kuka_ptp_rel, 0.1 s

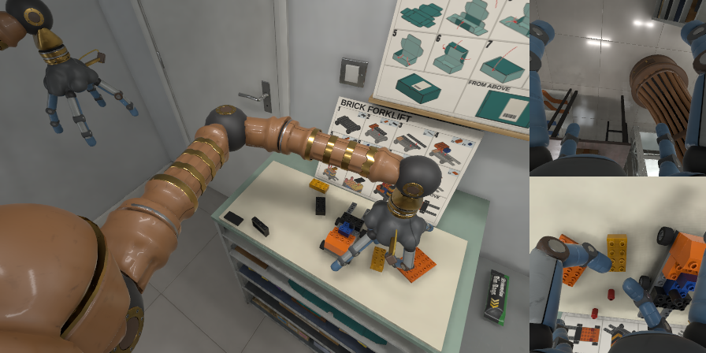R joints 27 85 95 109 96 88 40, 197 -796 73, 0 1 -100, 100 6 1, 29, tips 0 -24 163, 143 0 160, 0 24 163, -146 0 158. L joints 3 104 -85 64 -80 100 -28, 745 -120 335, 0 0 -100, 0 -100 0, 195, tips 0 110 179, 110 0 179, 0 -110 179, -110 0 179. Torso joints 309. Base. Camera -73 -448 748, 69 -14 -71, -29 -95 -9

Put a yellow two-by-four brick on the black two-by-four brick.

R: PTP_REL {A1 0.04, A2 -0.08, A3 0.13, A4 -0.06, A5 0.12, A6 -0.09, A7 0.01}
R: GRIP(28.9)
